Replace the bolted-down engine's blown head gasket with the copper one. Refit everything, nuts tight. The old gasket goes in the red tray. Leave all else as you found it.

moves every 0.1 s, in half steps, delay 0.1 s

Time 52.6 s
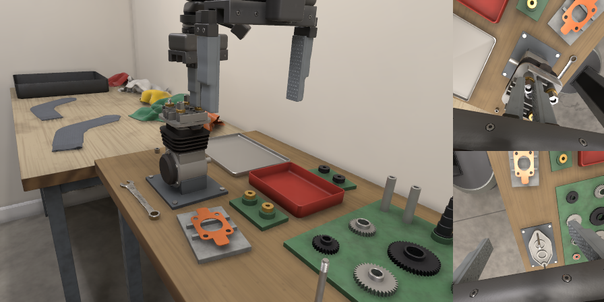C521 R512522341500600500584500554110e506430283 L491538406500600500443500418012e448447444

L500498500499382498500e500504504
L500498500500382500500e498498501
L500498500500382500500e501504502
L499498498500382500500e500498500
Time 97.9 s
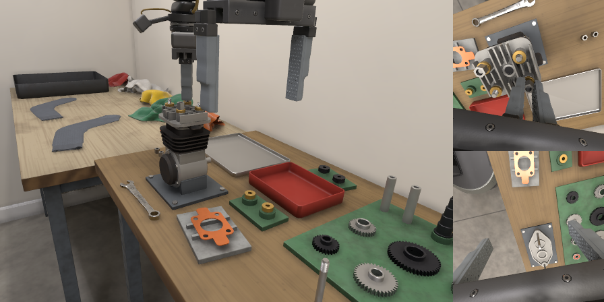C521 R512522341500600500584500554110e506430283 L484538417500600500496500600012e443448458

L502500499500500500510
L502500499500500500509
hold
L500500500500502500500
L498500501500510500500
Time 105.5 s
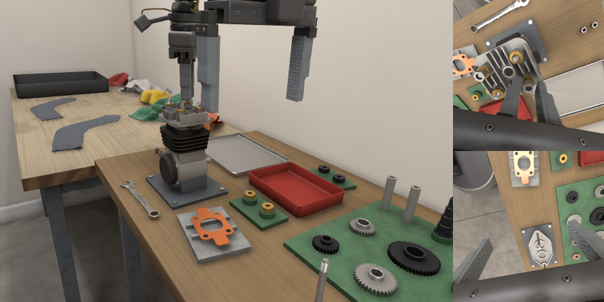C521 R512522341500600500584500554110e506430283 L484538417500600500518500598021e443448458

L498500501500618500500e495474487
L500500500500618500500
L500500500500620500500
L500498500500620500500
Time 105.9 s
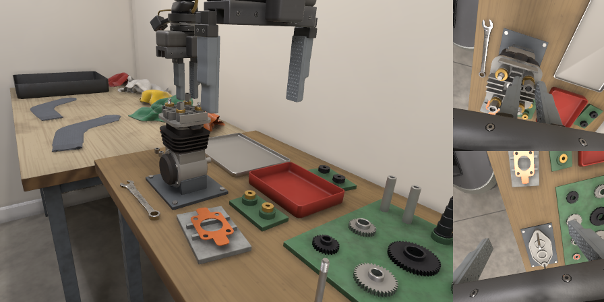C521 R512522341500600500584500554110e506430283 L484538417500600500586500551021e442443455

L498498501500620500500e495472483
L500498500500618500500
L500500500500618500500
L500500500500620500500e496476480
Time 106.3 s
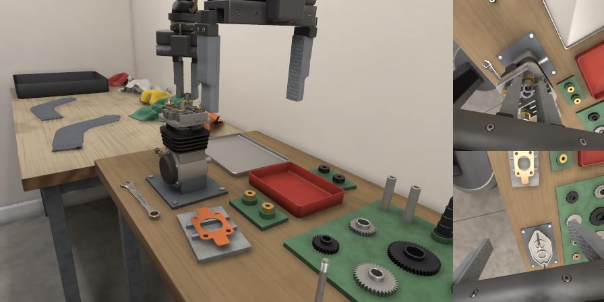C521 R512522341500600500584500554110e506430283 L484537417500600500594500466021e442438452

L500500500500618500500
L498500501500618500500
L498500501500620500500
L500498500500618500500e497488493
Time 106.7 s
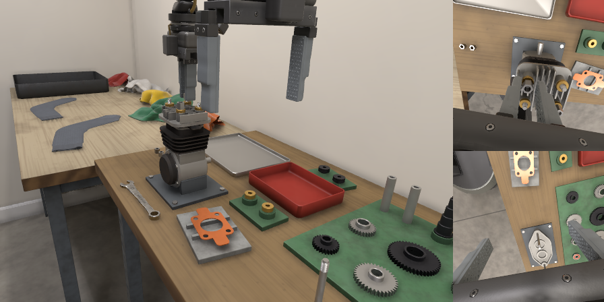C521 R512522341500600500584500554110e506430283 L484538417500600500534501406021e441433448

L500498500498620501500e499500503
L500500500498620501500
L501502502500618500500e499502503
L500498500500618500500
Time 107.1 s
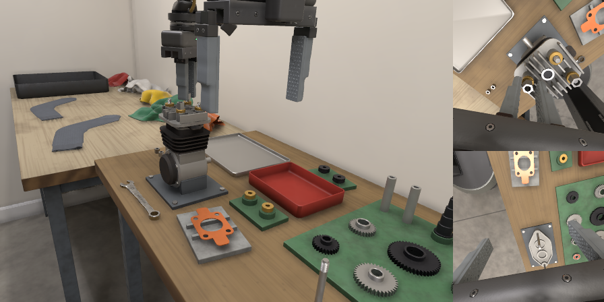C521 R512522341500600500584500554110e506430283 L484538417499600500450500414021e441432446

L500500500500618500500e500502504
L500500500500618500500e500502504
L500500500500618500500e500502504
L500498500500618500500
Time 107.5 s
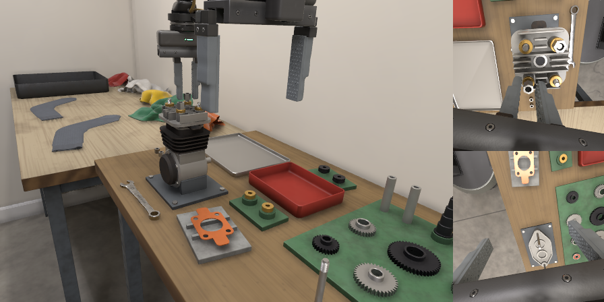C521 R512522341500600500584500554110e506430283 L484538417500600500401500483021e441432447

L500500500500592500500e500502504
L499500498500546500500
hold
hold
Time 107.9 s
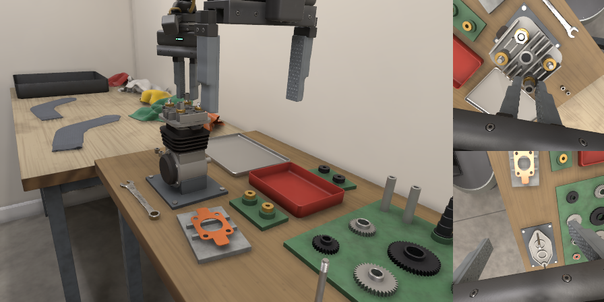C521 R512522341500600500584500554110e506430283 L484537417500600500411500545021e441432447

hold
L498500501500498500479
hold
hold
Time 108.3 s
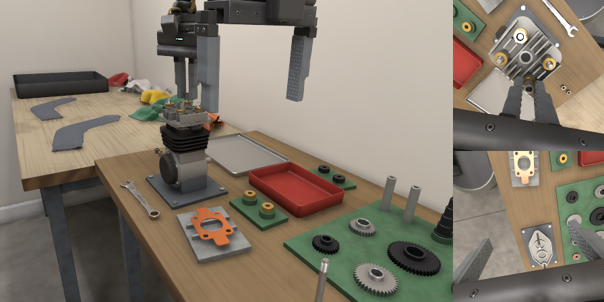C521 R512522341500600500584500554110e506430283 L484537417500600500410500545013e441432447

hold
L500500500500476500500
L500500500500432500500
L500498500500400500500
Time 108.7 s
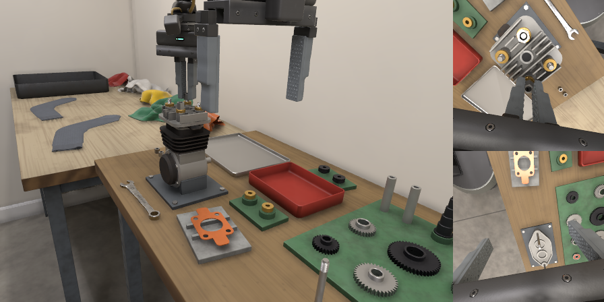C521 R512522341500600500584500554110e506430283 L484537417500600500406500533012e441432447

L500498500500388500500
L500498500500388500500
L500498500500388500500
L500498500500386500500
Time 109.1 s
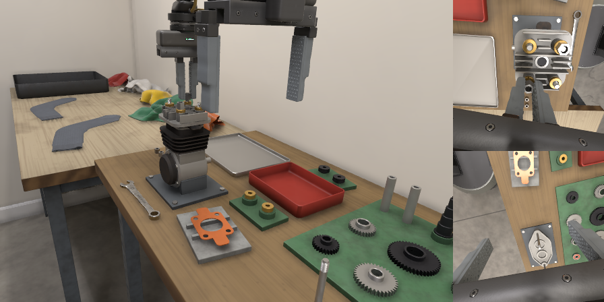C521 R512522341500600500584500554110e506430283 L484537417500600500411500454012e442437451

L500498500500388500500e504518514
L500498500500388500500
L500496500500388500500
L500496500500386500500
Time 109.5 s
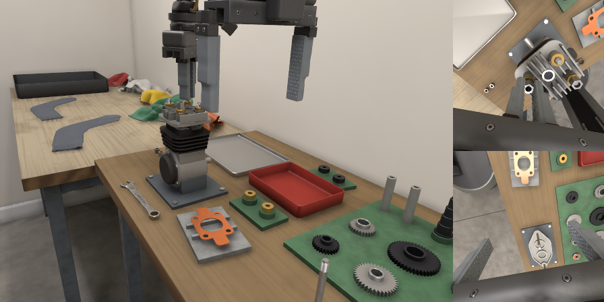C521 R512522341500600500584500554110e506430283 L484537417499600500473500404012e443442455

L500496500500386500500
L499496498500386500500e501516508
L499496498500386500500e500500500
L499496498500388500500e499496498
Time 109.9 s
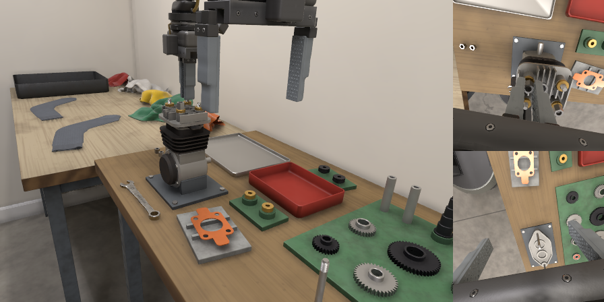C521 R512522341500600500584500554110e506430283 L484537417499600500554500416012e443447457

L499496498500388500500e500498500
L499496498500386500500e499496498
L499494498500386500500
L499494498500388500500e499496498
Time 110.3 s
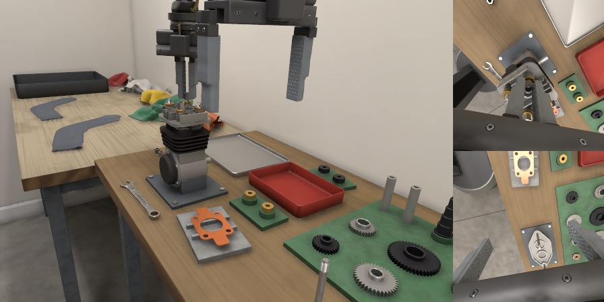C521 R512522341500600500584500554110e506430283 L484537417500600500598500482012e443447458

L499494498500388500500
L501494497500388500500e498492496
L501494497500388500500e498492496
L501494497500386500500e500494496
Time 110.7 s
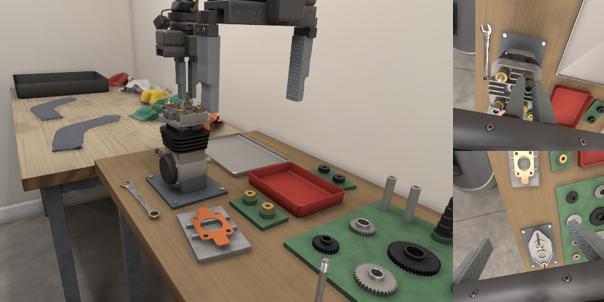C521 R512522341500600500584500554110e506430283 L484537417500600500580500560012e443447458

L501494497500386500500e499494498
L502494499500412500500
L500494500500458500500
L500500500500488500500
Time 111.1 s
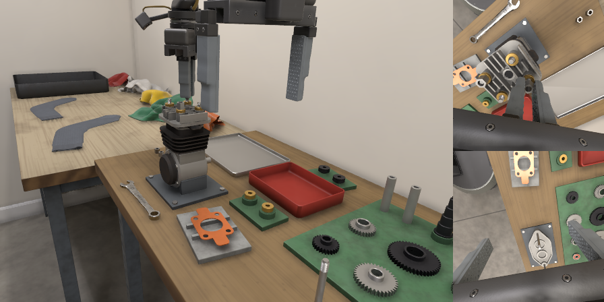C521 R512522341500600500584500554110e506430283 L484536417500600500522500597012e443446457

hold
L500502500500500500500
hold
L498490501500502500500
L497472503500506500500
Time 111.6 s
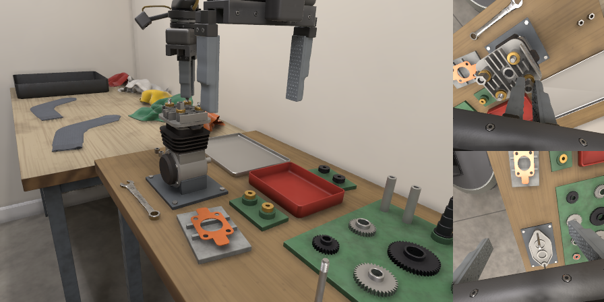C521 R512522341500600500584500554110e506430283 L484536417500600500520500598012e443447458

L484464524500516500500
L461472558500530500500e456468551
L445486586500542500500e442474574
L441496597500546500500e436482579
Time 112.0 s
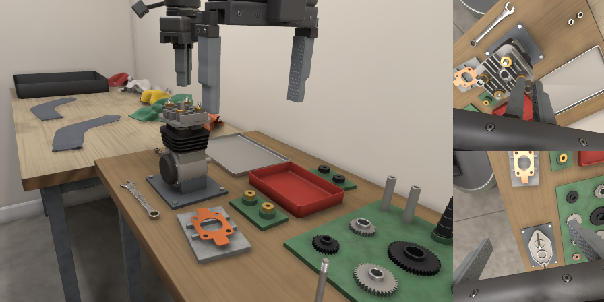C521 R512522340500600500584500554110e506430283 L479530425500600500536500593012e435440467

L444518593500546500500
L451546579501546502500
L465574556501548502500
L481596532500548500500
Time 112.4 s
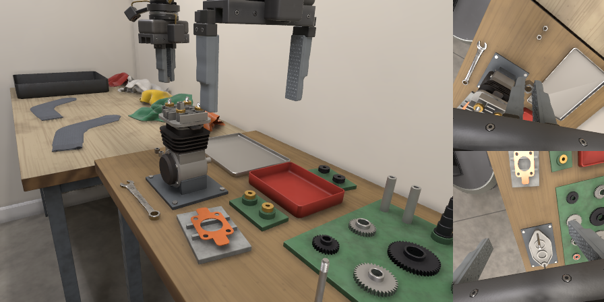C521 R512522341500600500584500554110e506430283 L469535441500600500562500578012e426442479

L492608512500540500500e518566512
L497612503502530499500e528570499
L500612500502518499500e527576497
L500612500e522584500
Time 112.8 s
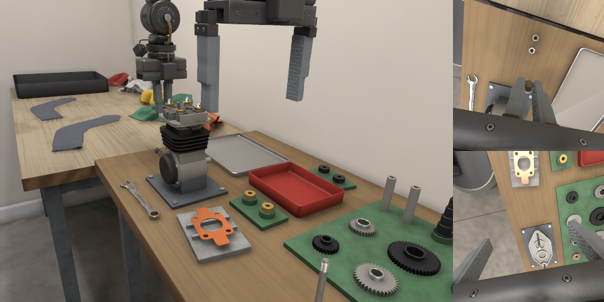C521 R512522341500600500584500554110e506430283 L466557446500600500582500557012e428456482

L500602500e516576497
L500588500e512564497
L500566500e510546493
L499542498e506532498
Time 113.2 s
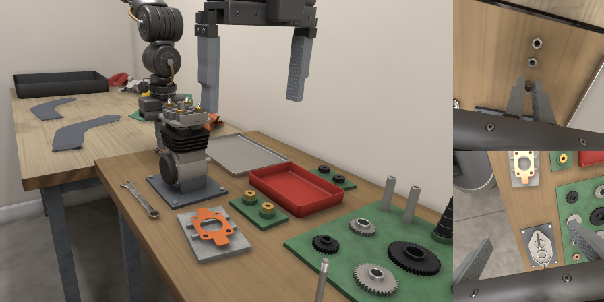C521 R512522341500600500584500554110e506430283 L466579446499600500584500554012e433472481

L499524498e504518498
Le502506499
hold
hold
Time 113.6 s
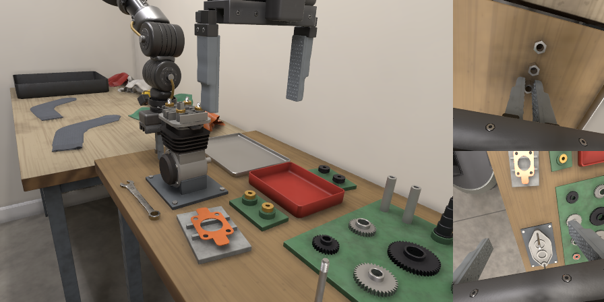C521 R512522341500600500584500554110e506430283 L466585446500600500584500554012e434477480

L500500500500500500514
hold
hold
hold
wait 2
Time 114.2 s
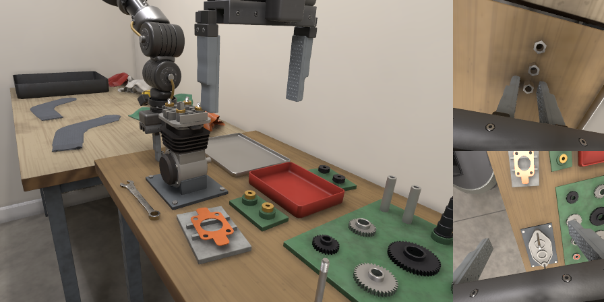C521 R512522341500600500584500554110e506430283 L466585446500600500584500554026e434477480

L500484500
L500458500
L500438500500522500500
L500428500500564500500
L500424500500594500500e493424494
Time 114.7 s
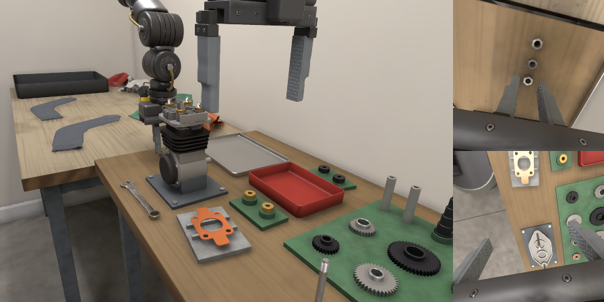C521 R512522341500600500584500554110e506430283 L466577446500600500587500550026e433471481

L500426500498604501500e492422490
L500426500500608500500
L498426501500610500500
L497426499501608502500
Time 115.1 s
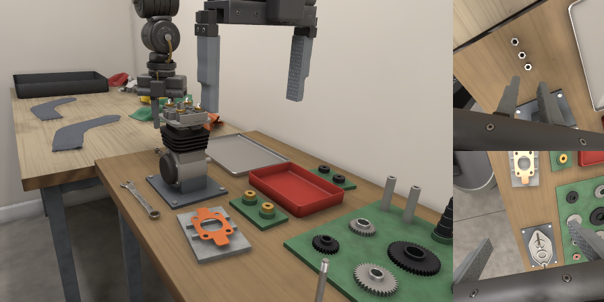C521 R512522341500600500584500554110e506430283 L466561446500600500598500478026e430455480

L500426500501608502500e481444495
L501426497500610500500e477450497
L502426495500610500500e478444490
L503428488500608500500e484440478
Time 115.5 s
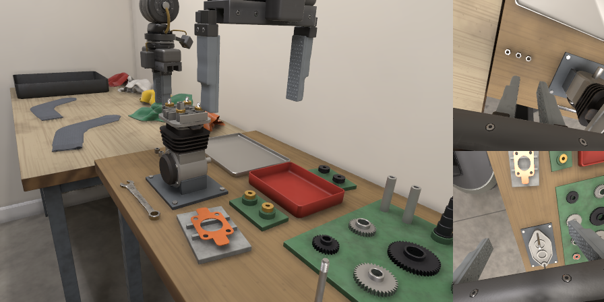C521 R512522341500600500584500554110e506430283 L466546445500600500553500415026e426443479

L509434475501608502500e493442468
L513446460501608502500e504452457
L521460446500610500500e514460446
L524476438500608500500
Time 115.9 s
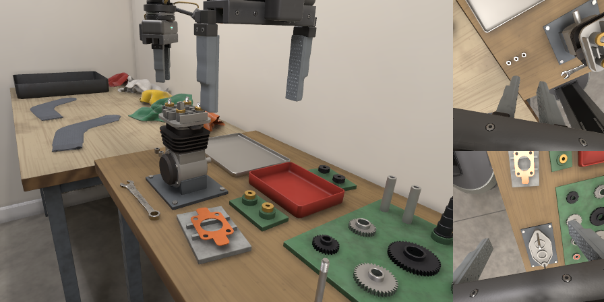C521 R512522341500600500584500554110e506430283 L468532440500600501476501403026e425431472

L526490433500610500500
L526500428498610501500
L524504429498608501500e533490434
L525504431500608500500
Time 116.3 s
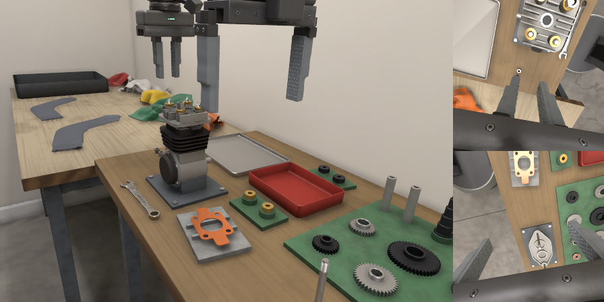C521 R512522341500600500584500554110e506430283 L473529426500600500413500450026e431426460

L525504431500608500500
L525504431500606500500
L525504431500608500500
L522514439500604500500
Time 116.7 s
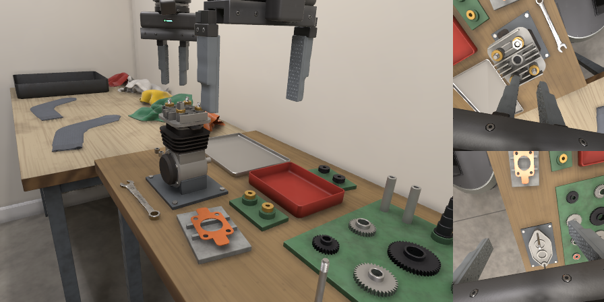C521 R512522341500600500584500554110e506430283 L479530412500600500404500527026e437425445

L517528452497596499500e519508442
L511536469497572499500
L505536487500536500500
L501528497e515526505
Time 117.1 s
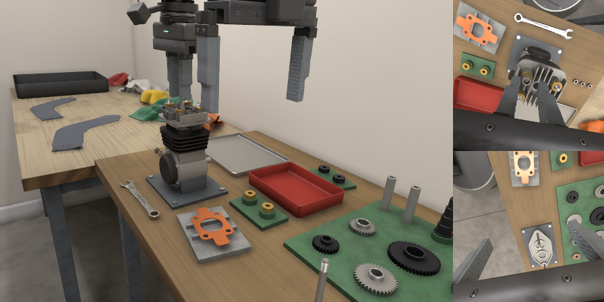C521 R512522341500600500584500554110e506430283 L483535401500600500442500581026e441426432

hold
L499502503
hold
hold
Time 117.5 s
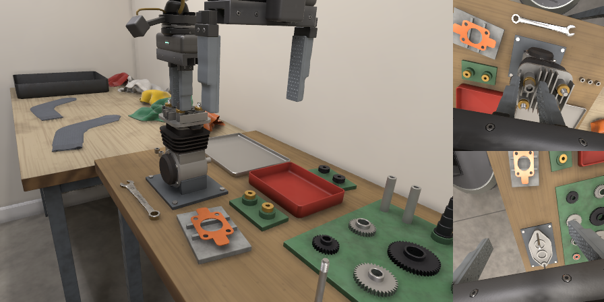C521 R512522341500600500584500554110e506430283 L483538401500600500446500584026e443430433

hold
L500500500500500500474
L499500503
hold
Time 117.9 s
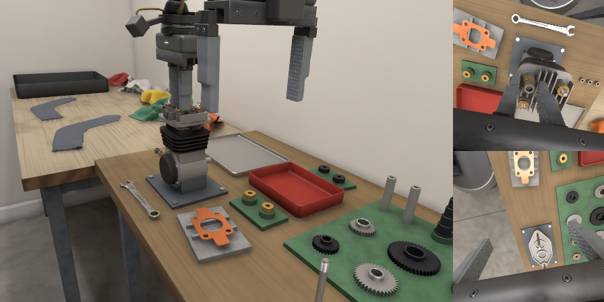C521 R512522341500600500584500554110e506430283 L483538401500600500445500584026e443430433

hold
hold
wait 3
L500500500500492500500
L500500500500452500500e506514519
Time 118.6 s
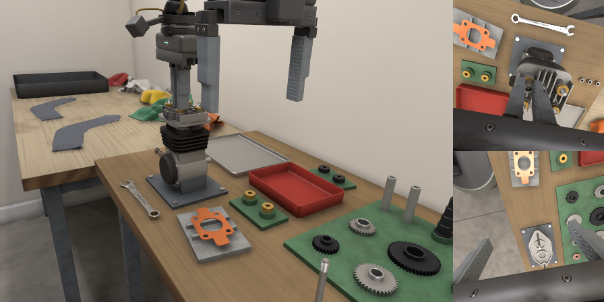C521 R512522341500600500584500554110e506430283 L483538401500600500445500584012e443429433

L500500500500408500500e511532537
L500500500500386500500
L500500500499384498500
L500500500499382498500
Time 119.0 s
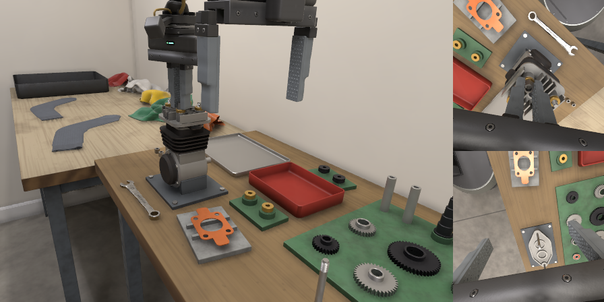C521 R512522341500600500584500554110e506430283 L483538401500600501410500543012e445434438

L500500500500382500500
L500500500500382500500
L500500500500384500500
L500500500499382498500e504522516
